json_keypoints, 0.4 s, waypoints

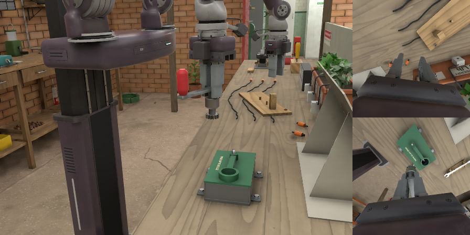R 389 -200 241, -1 1 -100, 94 -35 -1, 18. L 449 368 186, 0 -1 -100, 37 93 -1, 40. Base. Camera 628 -906 416, -41 86 -30, 91 41 -4
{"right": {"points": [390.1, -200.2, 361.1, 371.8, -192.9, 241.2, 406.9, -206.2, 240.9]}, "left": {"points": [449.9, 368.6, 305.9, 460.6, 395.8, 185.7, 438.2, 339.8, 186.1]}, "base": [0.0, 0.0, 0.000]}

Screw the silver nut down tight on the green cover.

{"right": {"points": [389.7, -201.2, 362.0, 379.4, -196.8, 242.1, 398.6, -204.0, 241.9]}, "left": {"points": [477.3, 443.0, 274.8, 485.2, 472.1, 154.8, 468.3, 414.2, 154.8]}, "base": [0.2, -0.3, -0.001]}
